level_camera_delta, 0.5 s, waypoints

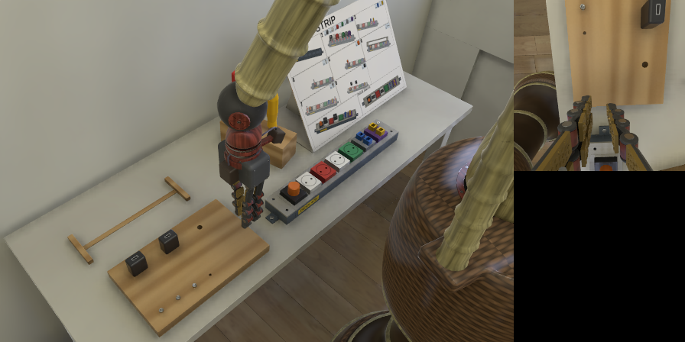R -21 769 628, 0 100 2, -69 -1 73, 21. Base. Camera 879, 0 72 69, 100 0 0

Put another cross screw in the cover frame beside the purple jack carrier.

R410523391499500501500 B500500500
